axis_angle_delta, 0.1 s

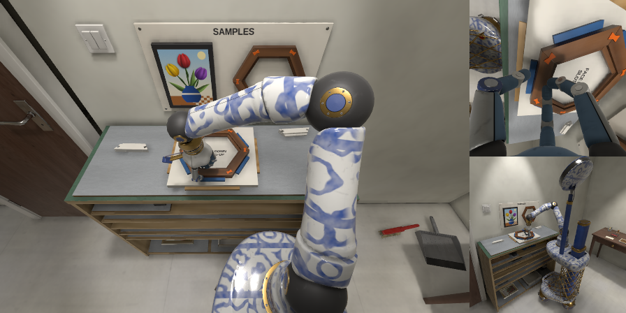R 427 258 89, 24 -6 -97, 94 -24 24, 21, tips 0 -40 147, 7 3 145, -7 3 145. Base. Head 0 52. Camera 16 151 662, 62 0 -78, 0 -100 0

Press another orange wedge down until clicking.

position: -0.1 2.9 -0.3; rotation: 0.00 -0.11 -0.99 13.0; gripper: 2.0; thumb: 0.0 0.0 0.0; index: -0.2 0.0 0.0; middle: 0.1 0.0 0.0
base: 0.0 0.0 0.0
head: -0.2 0.0
